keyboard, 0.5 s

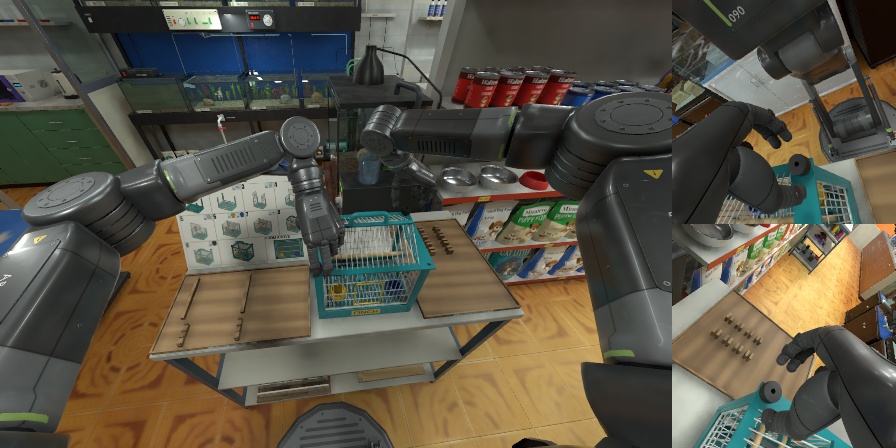R 192 362 475, 1 100 0, 99 -1 17, 52, tips 15 13 124, 24 80 125, 6 81 126, -10 40 63, -22 39 59. L -42 361 283, 0 100 0, -37 0 93, 50, tips 15 -14 125, 24 -80 126, 6 -80 125, -10 -40 65, -21 -39 59. Base. Head -5 43. Camera 628, 0 69 73, 100 0 0

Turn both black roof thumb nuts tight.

R> d42 r33 s10 i2 q15 l3 z8 ring 0 0 2 little -1 -1 1 L> a45 r33 w5 k3 q15 l3 z9 ring 0 0 1 little 0 0 1
